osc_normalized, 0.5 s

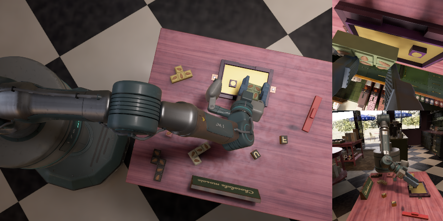R 678 310 68, 5 81 -58, -100 4 -2, 48. Base. Camera 513 -49 1272, -5 16 -99, 96 28 -1

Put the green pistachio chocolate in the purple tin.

[-0.018, 0.025, -0.051, -0.004, -0.003, 0.147, 0.05, 0.000, 0.000, 0.000]
